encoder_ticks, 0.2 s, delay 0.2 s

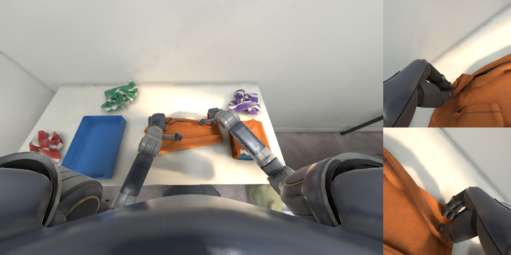R joints 58 26 -92 99 9 -65 30, 473 -113 19, 0 0 -100, 98 18 0, 15, tips 15 31 124, 21 61 125, 4 61 125, -12 56 121, -28 58 109. L joints -18 -18 -1 117 -27 -47 32, 431 145 71, 35 2 -94, -94 -6 -35, 0, tips 15 -42 125, 22 -50 126, 5 -48 126, -13 -47 122, -28 -49 109. Torso joints 618. Base. Head 0 62. Camera 96 0 660, 47 0 -88, 0 -100 0
2710,2348,1003,3176,2147,1314,2388,15,15,31,124,21,61,125,4,61,125,-12,56,121,-28,58,109,1839,1845,2035,3379,1738,1509,2413,0,15,-42,125,22,-50,126,5,-48,126,-13,-47,122,-28,-49,109,618,0,0,2048,2047,2753

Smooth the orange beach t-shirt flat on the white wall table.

2710,2348,1003,3174,2147,1315,2388,15,15,31,124,21,62,125,4,62,125,-12,56,121,-27,59,109,1897,1716,1909,3355,1399,1630,2722,0,20,-79,103,18,-28,115,5,-37,120,-13,-47,122,-27,-49,109,618,0,0,2048,2047,2752
